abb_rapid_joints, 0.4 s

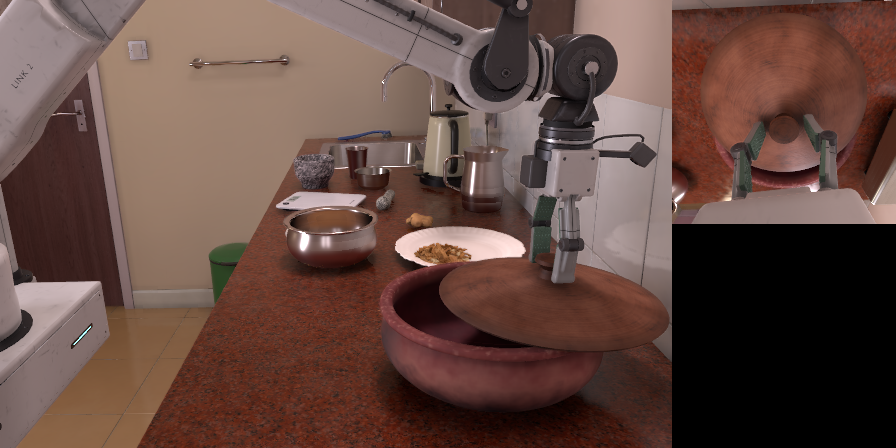R joints -4 46 115 0 92 -3, 814 57 161, -4 0 -100, 13 -99 0, 58. Torso joints 360. Base. Camera 577 -679 452, -5 95 -30, 100 4 -4
MoveAbsJ [-4.1,46.0,115.2,0.1,92.3,-3.5], vmax, fine, tool0;
g_MoveTo 58.3;
Set_torso [360.0];
Set_base [0.0,0.0,0.0];

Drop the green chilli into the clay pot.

MoveAbsJ [-6.5,40.4,112.0,0.2,92.3,-1.1], vmax, fine, tool0;
g_MoveTo 58.2;
Set_base [0.0,0.2,0.0];
